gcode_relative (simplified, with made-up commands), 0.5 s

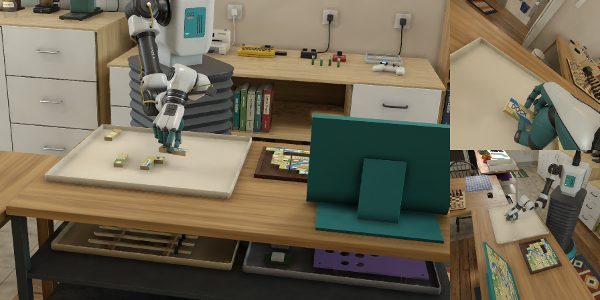R 537 -340 54, 0 0 -100, 66 -75 0, 13, tips 18 27 107, 18 65 108, 6 45 62, -10 42 56, -22 42 51. Base. Camera 2063 -1152 708, -78 51 -35, 54 84 3

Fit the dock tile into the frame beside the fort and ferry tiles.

G91 G1 X0.1 Y-0.6 Z0.1 A0.0 B0.0 C0.0 S0.0
M100 (base) 11.1 33.9 0.8
